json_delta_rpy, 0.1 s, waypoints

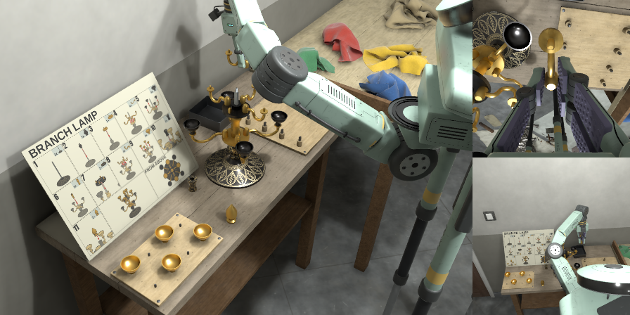R 678 -243 257, -16 1 -99, -26 -97 3, 15. Base. Camera 405 1016 981, 17 -75 -64, -97 -24 2

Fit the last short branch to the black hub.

{"arm": {"position": {"x": 16.4, "y": 70.9, "z": 33.1}, "rotation": {"roll": -0.7, "pitch": 1.3, "yaw": 26.9}, "grip": 0.06}, "base": {"forward": -0.2, "left": -0.4, "turn_left": 0.0}}
